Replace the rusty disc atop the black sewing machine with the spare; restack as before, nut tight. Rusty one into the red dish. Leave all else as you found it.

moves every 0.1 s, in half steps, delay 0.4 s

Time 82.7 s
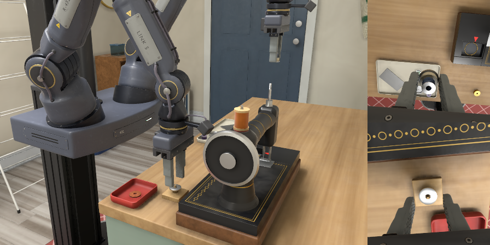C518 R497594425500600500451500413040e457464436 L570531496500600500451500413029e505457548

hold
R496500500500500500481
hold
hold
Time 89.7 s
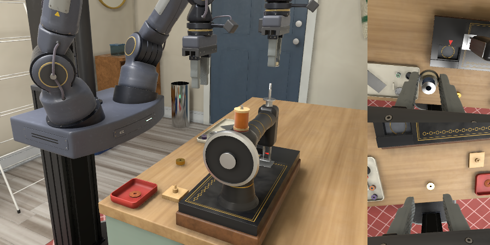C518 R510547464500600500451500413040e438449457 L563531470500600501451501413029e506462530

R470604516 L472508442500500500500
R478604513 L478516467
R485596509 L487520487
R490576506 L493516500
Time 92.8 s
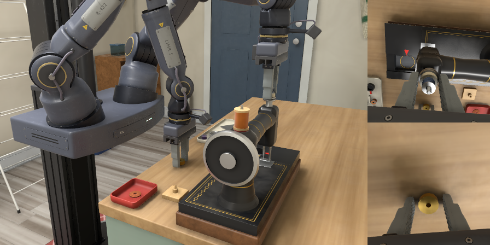C518 R499602470500600500451500413040e470468468 L554545442500600500451500413029e507474511

hold
hold
hold
hold
R498498504 L494496506
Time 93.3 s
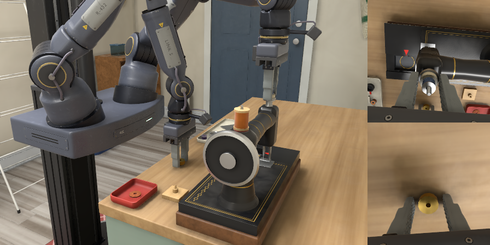C518 R499602470500600500451500413038e470468468 L554545442500600500451500413038e507474510

R498480504 L494480506
R497456502500498500490 L493462504
R500430500499488498500 L491448505
R503412501499474498500 L492444514503500501500
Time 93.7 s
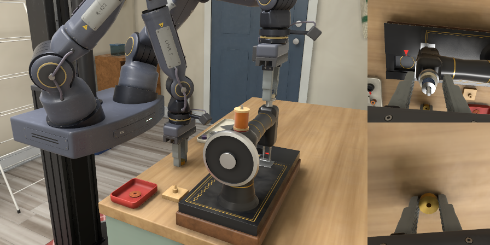C518 R499602470500600500451500413027e470468468 L554545442500600500451500413040e507474511

R506402499500454500500 L499454533501500502500
R511400496500434500500 L504474554500500500500
R513396495498424501500 L509490578
R513394495498422501500 L513494597
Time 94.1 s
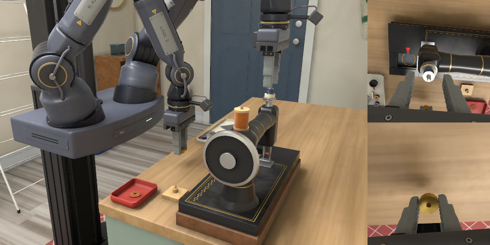C518 R500587470501600500460500408027e459458464 L555534442500600500451500413040e506472511

R512394497500422500500 L519494603
R514396496500420500500 L519494603
R518402492499418503500 L517494599
R526406489499412503500 L517494599
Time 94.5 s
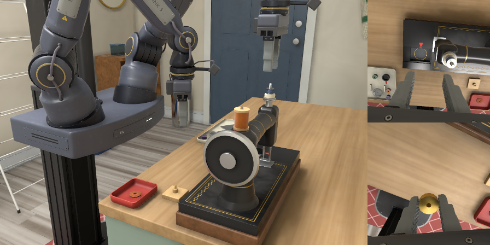C518 R503564468501600500513500401027e443451452 L557529457500600500451500413040e505464524

R543412482500402500500 L516494602
R558428472500396500500 L517492599
R574448463500392500500 L517492599
R585470459500396500500 L514496590
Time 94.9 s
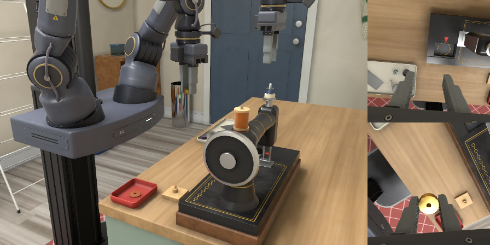C518 R508541466500600500570500429027e434450445 L562528479500600500451500413040e503457540

R590488456500400500500 L510496568
R593498452500404500500 L507496547
R589504454499408498500 L499498522
R587504455499408498500 L495500508
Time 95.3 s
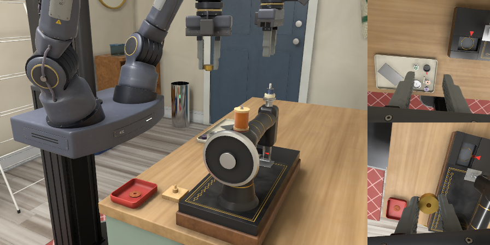C518 R523529458500600500600500499027e443455440 L566527500500600500451500413040e500454553

R576506460500418500500
R559512467500434500500
R532524483499458498500
R509532495499480498500
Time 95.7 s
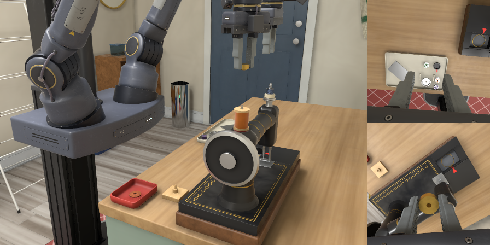C518 R545528447499600500576501565027e462467438 L568526506500600500451500413040e499453556

R497522499
hold
hold
hold
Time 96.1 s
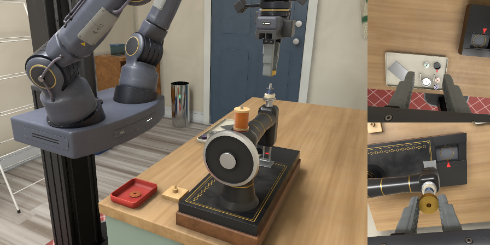C518 R554532442499600499550501587027e471476438 L568526506500600500451500413040e499453556

hold
hold
R489506504 L496498500
hold
L493500500
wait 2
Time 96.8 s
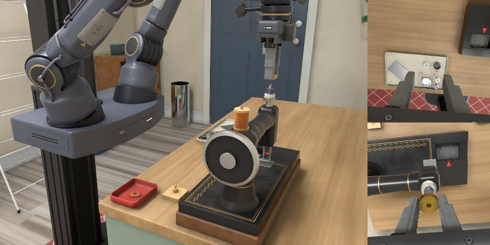C518 R555533442500600499550501587027e471476438 L568526506500600500451500413040e499453556

R492510502
R492516502502498499500
R492516502
R491514501
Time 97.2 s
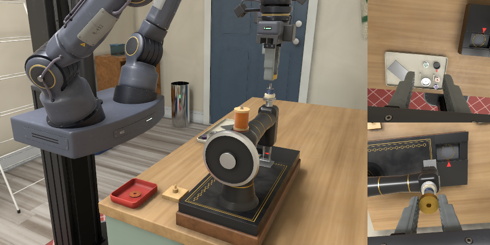C518 R554533442500600499550501587027e471476438 L568526506500600500451500413040e499453556

R492516502
R492514502500508500500
R492510502500550500500
R492506502500594500500
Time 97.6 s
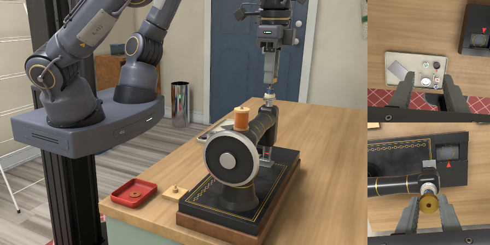C518 R555536442500600500549500587027e471477437 L568526506500600500451500413040e499453556

R492506502500614500500 L497500502
R492506502500620500500
R492506502500618500500
R492506502500620500500
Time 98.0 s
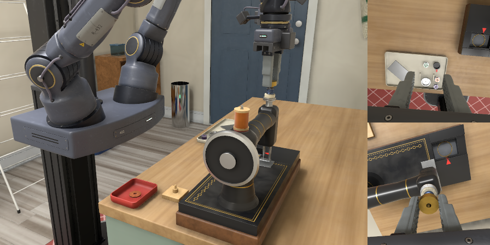C518 R555537442500600500577500564027e471476438 L568526506500600500451500413040e499453556

R492506502500618500500
R492506502500616500500
R491506501500618500500
R491506501500620500500
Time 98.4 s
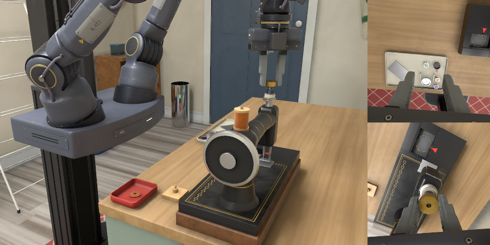C518 R555537442500600500598500479027e470474441 L568526506500600500451500413040e499453556

R489506502499616503500
R490506503499618503500
R490506503500620500500
R490506503500622500500
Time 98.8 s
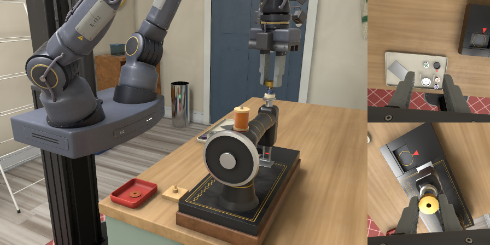C518 R555537442501600500546500411027e470472445 L568526506500600500451500413040e499453556

R490506503501618502500
R490506503501618502500
R490506503500618500500
R490506503500620500500
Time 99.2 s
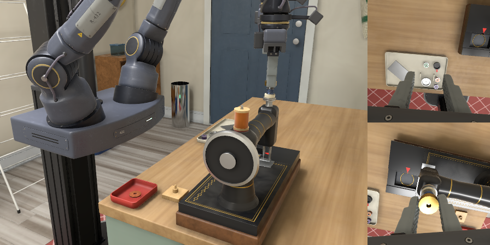C518 R555537442501600500459500409027e470471449 L568526506500600500451500413040e499453556

R490506503501618502500
R490506503501618502500
R490506503500622500500
R490506503498618501500
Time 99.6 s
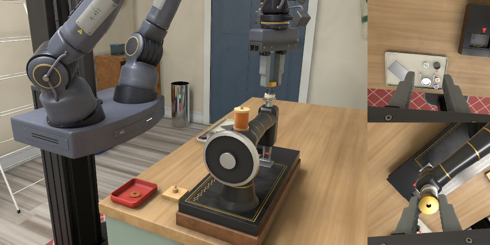C518 R555537442501600500403500476027e471470453 L568526506500600500451500413040e499453556

R490506503498618501500
R492506502498612501510
R492506502500572500509
R492506502500526500500
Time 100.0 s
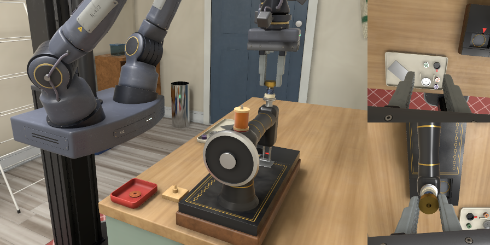C518 R555537442500600500419500559027e471470457 L568526506500600500451500413040e499453556

hold
hold
R492500502
R492500502500492500500
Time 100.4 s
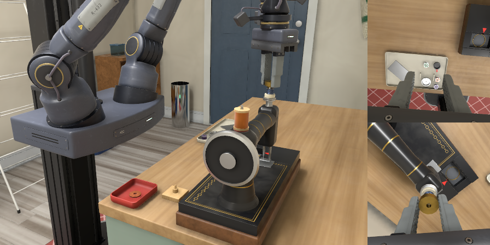C518 R555538442500600500461500592034e472470459 L568526506500600500451500413040e499453556

R494500501500450500500
R494502501500406500500
R493500500500388500500
R491500501499384498500
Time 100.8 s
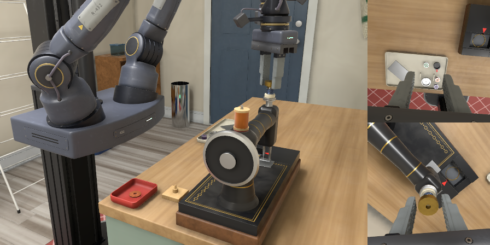C518 R554538442500600500459500591036e472470459 L568526506500600500451500413040e499453556

R491500501499384498500
R493502500500384500500
R494502501501382502500
R494502501500384500500
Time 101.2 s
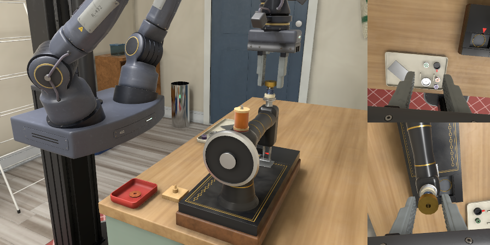C518 R555538442500600500406500534036e471470456 L568526506500600500451500413040e499453556

R493502500500386500500
R491502501500384500500
R492502502500382500500
R494500501500382500500
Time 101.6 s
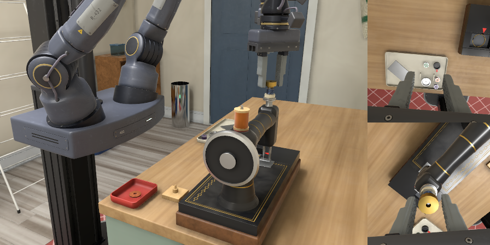C518 R555538442500600500415500448036e471471452 L568526506500600500451500413040e499453556

R494502501500382500500
R492502502500382500500
R491502501500384500500
R494502501500382500500
